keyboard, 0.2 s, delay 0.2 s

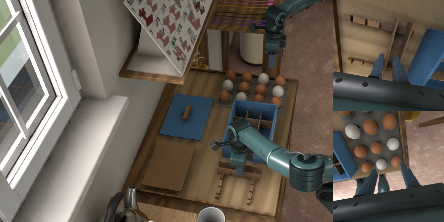R 269 1258 1432, 0 100 0, 28 0 96, 53. L 101 1368 1005, 0 100 0, 29 0 96, 22. Base. Camera 1428, -8 72 69, 99 11 0

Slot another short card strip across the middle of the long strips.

L> f1 s1
